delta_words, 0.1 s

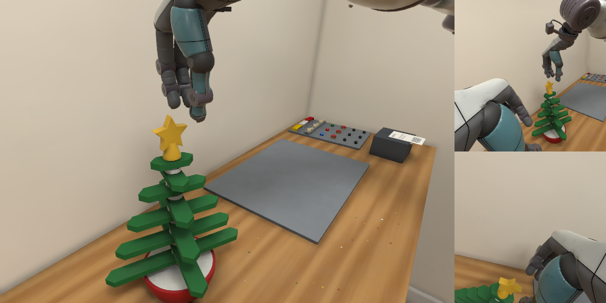R -52 99 365, -1 100 2, -52 -2 86, 40, tips 21 28 153, 29 88 155, 6 88 155. L -113 103 62, 32 87 37, 38 25 -89, 19, tips 22 -30 153, 23 -85 154, 9 -55 93. Base. Camera 426, 1 43 90, 100 -2 0

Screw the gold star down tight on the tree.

R right 17 up 26 away 11 tipaway 0 close 1t500500499i500500500m500500500 L right 0 B500500500
